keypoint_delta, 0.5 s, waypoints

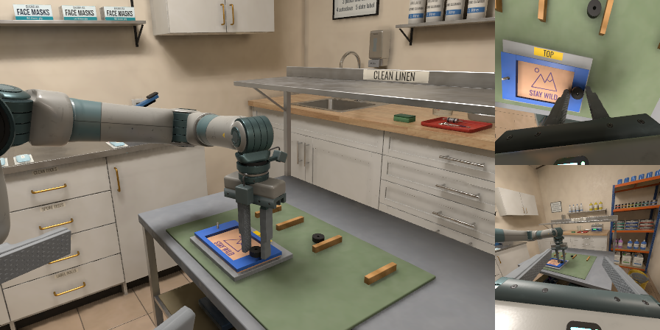R -113 170 251, 52 7 85, 83 21 -52, 128. L 3 425 742, 0 100 -1, 80 0 -60, 41. Base. Camera 479, -1 30 95, 100 4 0

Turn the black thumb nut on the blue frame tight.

R500500500500500500500499500 L500500500512500548489499454 B500500500
